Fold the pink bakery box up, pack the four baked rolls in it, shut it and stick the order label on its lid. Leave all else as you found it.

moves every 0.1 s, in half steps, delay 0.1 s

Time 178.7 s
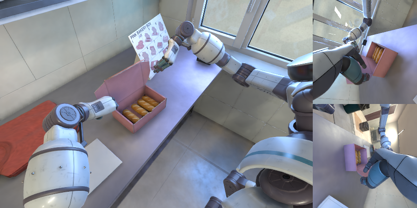C548 R507647454430571499497495400010t521536653i523580654m509554592e637655454 L450649376488576564414524455011t522464653i524420654m509445593e469627229

R492502505 L439502524510554531500
L451502519508544526500
L467500516503532520500
L483502509501516512500
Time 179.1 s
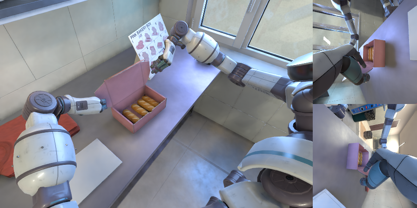C548 R504648455427568492510499400014t521534653i523582655m509554593e632654453 L439649381499569573401506492014t522466653i523418655m509445593e464633248

hold
L500500500
hold
hold
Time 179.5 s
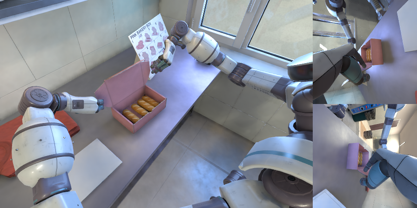C548 R504648455427568492509499400014t521534653i523582655m509554593e632654453 L437649382501568573400501500014t522466653i523418655m509445593e463633253

hold
R502500500
R504498500
R504496500
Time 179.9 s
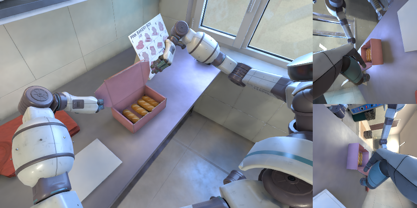C548 R504648455427568492509499400014t521534653i523582655m509554593e632654453 L437649382500568573400501499014t522466653i523418655m509445593e463633253

hold
hold
R498500498 L502500504
R481500485 L513500519
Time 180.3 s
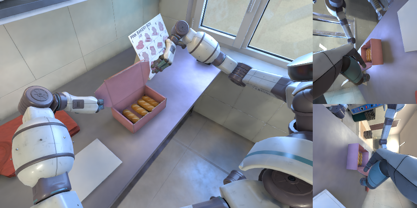C548 R505648455427568492509499400014t521534653i523582655m509554593e632654453 L437649382500568573400501499014t522466653i523418655m509445593e463633253

R462502470502498500500 L526500536
R457502461 L535500542e497502520
R465500458500502500500 L536500536500498500500
R485496463500510502500e506508498 L535496516502490500500
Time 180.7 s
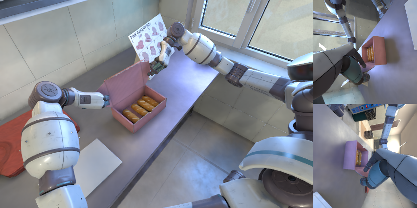C548 R497648449428569492510499400014t521534653i523582655m509554593e627654452 L442649389500568573400501499014t522466653i523418655m509445593e463633256

R504494470500516504500 L532496498504482500500
R515494477500522504500 L527494488504476502500
R513496479500526504500 L523496490504474502500
R509496481500530504500 L522498493506470500500
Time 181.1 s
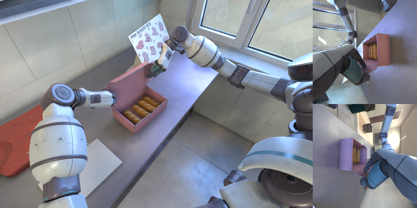C548 R498647443426567503496500400014t521533653i523582655m509554593e631657451 L448648389489567573401500485014t522466653i523418655m509445593e464633250

R507498478500532504500t500501500 L522498495506468500500t499500500
R506498476500534506500 L524496496504466502500i499500500e510478445
R504498474500534506500 L526498498504466502500e509474453
R504498474502534504500t501503500 L528498500504466502500t500495500i500502500
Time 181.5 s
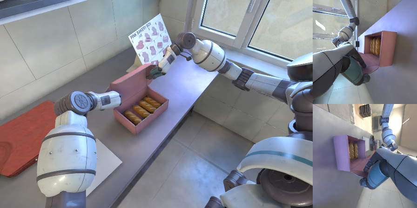C548 R499647440427565521472500404016t521532654i523582655m509554593e640661451 L452648388471565570408500461017t521469653i523418655m509445593e467631238

R500500472502534504500t501504499 L528500502504466502500t501490499i501506499m500500497
R498502468502534504500t500505499 L530500504504466502500t501486497i501510497m500501496
R498502468502534504500 L530500506504466504500t500499500i500498501m500500501
R498502468504532506500 L533504508504468504500i499494501
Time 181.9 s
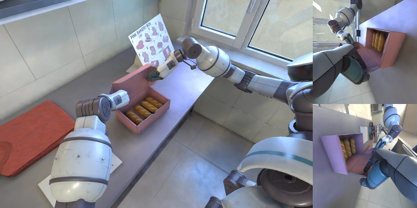C548 R500647435433563539449500414014t522534653i523582655m509554593e643664450 L457648388453563562420501440006t522462652i524425653m509446590e468626231

R498504470504528504500t500503500 L530504506504472504500t499505501
R497504480502518502500 L518504503502484502500
L506502502502494502500
hold
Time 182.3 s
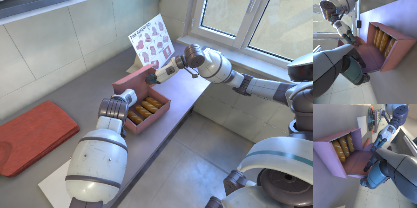C548 R500647431439560551436500423014t521533653i523582655m509554593e641668447 L461648389443560555431501428016t521468654i523418654m509445593e469626230

Lt500498500
R500502498500502500500t501503500i500499500 L500500502
R507504491502510500500t501502500i501496500 L510502503500502500500i500503501
R515506485502520500500t501501500i501495500 L520504505
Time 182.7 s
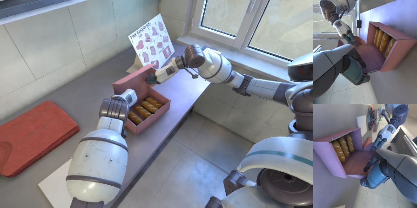C548 R500647430439560552435499424014t520533654i523581655m509554593e641668446 L462648389442560556431501428016t521468654i523418654m509445593e469627230

R511504485502522502500i500495500 L520504507500496502500i501505500
R503502490502518502500i500496500 L516502507502488504500i501507500
R497502492502512502500i500496500 L513500507502488504500i501507500e499510510
R495504492504508500500i501495500 L510500505502490502500i501506500e499506508
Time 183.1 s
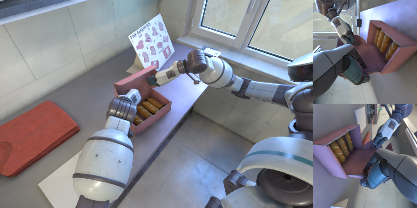C548 R502647428446559560425499434012t521532654i524575655m509554593e640672444 L465648390439558554434501425013t521468654i524425655m509445593e469629231

R497502492504506500500i501495500 L508500503502494502500i501507500
R498502494502506502500i501495500 L506502504502496502500i500506500
R498502496i500495500 L504500504500496502500i501506499
R498502498502504500500i500495500 L504500504500496502500t501492498i501504498m500500499
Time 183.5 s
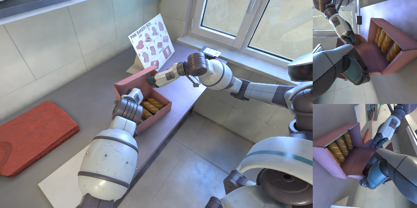C548 R502647427448557564422499437011t521531654i525570655m509554593e638674442 L466648391436557552437501422010t521469654i524432656m509445593e468630233

R498502498t501506499i500498500 L504500504500496500500t501487497i501507497m500500496
R498502498500502498500t501510498i501497498m500500499 Lt502482496i502509496
R498502498500502498500t501515497i501493497m500500496 L504500502500498500500i501509496m500500496
Rt502518496i502489496 L504500502t501487497m500500496
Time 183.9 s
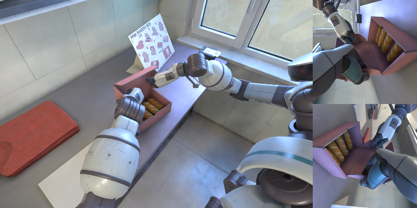C548 R502647427449557565421500438007t520532654i525565654m509554592e637674442 L467648391435557550439501421000t522462653i527442652m509445589e468631234

Rt502517496i501492497m500500496 Lm500500496
Rt502515496i501494498m500500496 Li500503499m500500496
Rm500500496 Lm500500496
Rm500500496
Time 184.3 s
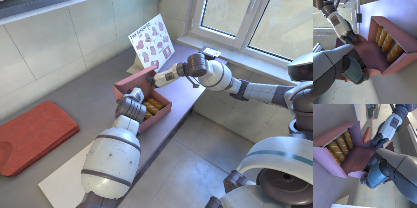C548 R502647427450557565421500439000t521538653i526557651m509555587e637674441 L467648391434557550440500420000t521462653i526443651m509445585e468631234

R496502496m500500496 Lt502486496m500500496
Rm500500496
Rm500500496 Lm500500496
hold
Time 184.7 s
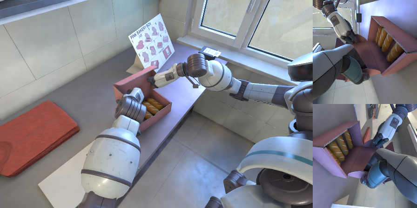C548 R502647427450557565421500439000t521538653i526557651m509555582e637674441 L467648391434557550440500420000t521462653i526443651m509444582e468631234

Rm500501497 Lm500500497
hold
R496502494500504500500 L506502502i500502500
R493504484502510502500 L512504501504500502500
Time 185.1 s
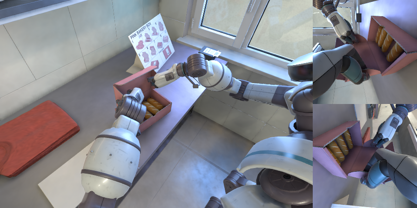C548 R502647427450557566420500439000t521538653i527556651m509556579e637674441 L467648391434557550440500420000t521463653i527443651m509443580e468631234

R493506478504514504500 L516508499506502504500t502486496
R492508476506516504500 L516508497506502504500i500501499
R495506478506512504500i500499499 L514506497i500502498
R495504486t503516496 L510506501504502500500i500501499
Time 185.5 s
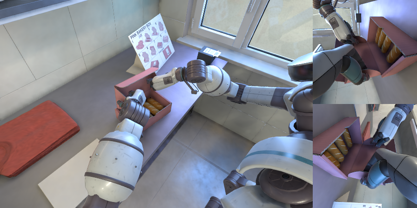C548 R501648424456553573414500448000t520536653i527555651m509556579e633677438 L469649390432553551440500420001t520466653i527445651m508443580e469633233

Lt503483496
hold
L504502504
R496504494 L504504502502502500500
R499508490502498504500 L508510497504500504500
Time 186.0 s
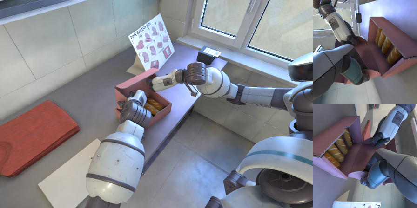C548 R501648424457552574414500449000t520536653i527555651m509556579e632679437 L469650390432553551440501420002t519467653i527445650m508443580e469633232

R503512486507496508500t504516496i500500501 L512516493508500505500
R501516488509496507500 L512520493511498507500
R495516492509494507500t503516496i500498499 L510522495511498507500
R490520499509492507500 L506524498511496507500
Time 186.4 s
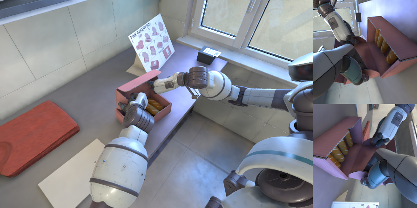C548 R502649422454547575414498448000t519535653i527556652m509557579e635681435 L471651389429547552441502419002t518466653i527445650m508443579e471636230

R490522501509490507500 L504526500511494507500
R488524503509490507500 L506528502511494507500
R488524503509492509500t505516496 L504528504509494507500
R490528503509492509500t506516496 L504530504509496507500
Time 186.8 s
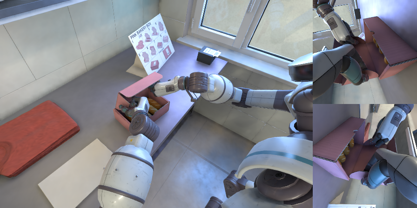C548 R501651422447539576417497444000t517536653i527555651m509557579e641683434 L471654388424538552445504416002t517466653i527445650m508443579e474642228

R494528500507492508500 L502530502511496507500e518534495
R496528498507494508500 L502530498511498507500e519530489
R498526498507496508500 L500526494509500507500t505483496
R498520498 L500518496i500502499
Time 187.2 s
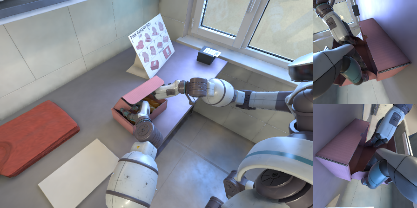C548 R500655423442530576420495440000t517537653i527556651m509556579e647686432 L471659387419530551448506415002t518466653i527444651m509443579e478650227

R498514500502498502500 L500508500502500502500
R496510500 Lt504485497i501503499
Rt507514497
R494508500 Lt503487497
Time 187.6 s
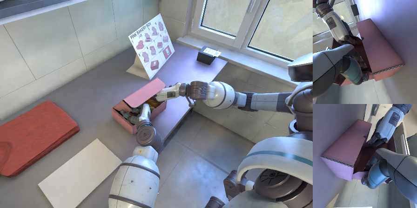C548 R501656422440527576421494440000t517537652i527556651m509556579e650688431 L471661387418527551448506415001t518464653i527444651m509443579e480652226

L498504498t501495499i500501499
L494504494t500501500i499500500m500499500
L493504490i499499500m500499500
L493504488t500501500i500499500m500499500
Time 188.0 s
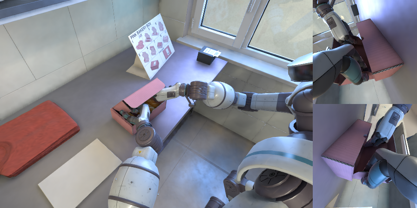C548 R501656422440527576421494439000t518538653i527557651m509556579e650688431 L471661386419527551448507415003t518466653i526443651m509443579e480652225

L495502490i500498500m500501500
L500500494t501501499i500497500m500501500
L504500496t501504499i498490501m500501503
L508500493t503506499i497480503m500501506
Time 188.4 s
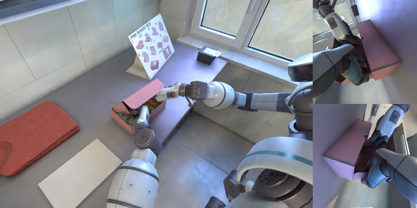C548 R500657422440527575421494439000t519539652i526557651m509556579e650688431 L470661384419527552448507415007t518469653i527441651m509443579e480650222

L528500470t504509500i497477503m500500507
Ri501496498 L552500444t504511500i497479502m500504507
L546510441498500496500t503513500i498483501m500502506
Ri501494498 L517520457493500492500t501511500i498486501m500501505
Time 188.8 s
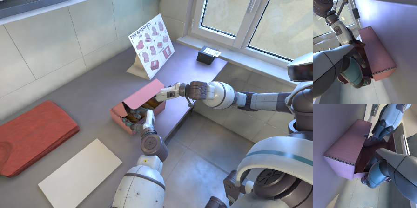C548 R500657422440527575421494439000t519540652i527557651m509556579e650688431 L478661376419528552448507415030t522480653i523415654m509446588e482647217

L494510474487502483500t499506500i499489500
L487486483478502475500t499501500m500500502
L485468485474502470500t499498500
L495458480474502466500t500497500m500500501
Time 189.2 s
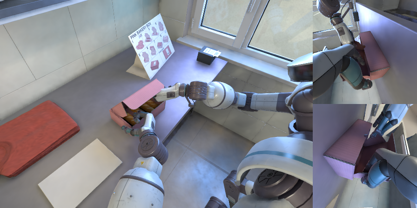C548 R500657422440527575421494439000t519540652i526557652m509556579e650688431 L478662370424544549448504415044t522488653i521402655m509446592e481635211

L506450476476500464500t500497500i500499500
L518444475475500462500t500497500
L535432482477494453500
L551418489478484447500
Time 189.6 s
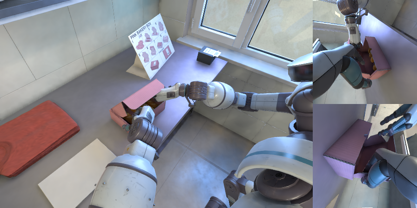C548 R500657422440527575421494439000t519540652i526557652m509556579e650688431 L481652365440570538449503414041t522484653i521401655m509446593e477621212

L566414492482478443500
L570418495484474443500e466506566
L551426513486472445500e464512585
L526434536487470449500e459520605
